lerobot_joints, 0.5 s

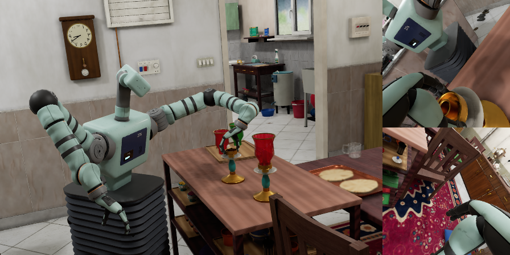R joints 19 145 -51 135 42 0 84, 353 -435 84, -9 1 -100, 100 1 -9, 81, tips 13 -10 103, 18 89 104, 3 90 105. L joints 108 75 -95 88 -76 113 32, 480 265 145, 0 0 -100, 78 62 0, 50, tips 14 -7 104, 18 -68 105, 3 -71 105. Torso joints 158. Base. Camera 1194 -1358 683, -48 85 -23, 88 47 -9
{"right_j1.pos": 19.5, "right_j2.pos": 145.3, "right_j3.pos": -50.7, "right_j4.pos": 134.8, "right_j5.pos": 41.7, "right_j6.pos": 0.5, "right_j7.pos": 84.3, "right_grip.pos": 100, "right_thumb_x.pos": 12.7, "right_thumb_y.pos": -10.4, "right_thumb_z.pos": 103.3, "right_index_x.pos": 17.8, "right_index_y.pos": 89.0, "right_index_z.pos": 104.3, "right_middle_x.pos": 3.4, "right_middle_y.pos": 89.6, "right_middle_z.pos": 105.3, "left_j1.pos": 107.5, "left_j2.pos": 74.7, "left_j3.pos": -94.6, "left_j4.pos": 87.8, "left_j5.pos": -76.0, "left_j6.pos": 113.3, "left_j7.pos": 31.6, "left_grip.pos": 62, "left_thumb_x.pos": 13.6, "left_thumb_y.pos": -7.2, "left_thumb_z.pos": 104.5, "left_index_x.pos": 17.7, "left_index_y.pos": -68.3, "left_index_z.pos": 105.3, "left_middle_x.pos": 3.3, "left_middle_y.pos": -70.6, "left_middle_z.pos": 104.9, "t1.pos": 158.0, "forward.pos": 0.0, "left.pos": 0.0, "turn_left.pos": 0.0}

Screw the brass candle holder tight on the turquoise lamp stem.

{"right_j1.pos": 19.8, "right_j2.pos": 145.4, "right_j3.pos": -51.0, "right_j4.pos": 134.8, "right_j5.pos": 41.6, "right_j6.pos": 0.6, "right_j7.pos": 84.2, "right_grip.pos": 100, "right_thumb_x.pos": 12.7, "right_thumb_y.pos": -10.4, "right_thumb_z.pos": 103.3, "right_index_x.pos": 17.8, "right_index_y.pos": 89.0, "right_index_z.pos": 104.3, "right_middle_x.pos": 3.4, "right_middle_y.pos": 89.6, "right_middle_z.pos": 105.3, "left_j1.pos": 119.8, "left_j2.pos": 62.4, "left_j3.pos": -109.2, "left_j4.pos": 88.6, "left_j5.pos": -101.1, "left_j6.pos": 134.3, "left_j7.pos": -26.7, "left_grip.pos": 40, "left_thumb_x.pos": 15.9, "left_thumb_y.pos": -52.1, "left_thumb_z.pos": 89.6, "left_index_x.pos": 16.8, "left_index_y.pos": -40.9, "left_index_z.pos": 98.2, "left_middle_x.pos": 3.7, "left_middle_y.pos": -53.8, "left_middle_z.pos": 101.1, "t1.pos": 157.8, "forward.pos": -0.1, "left.pos": -0.2, "turn_left.pos": 0.0}
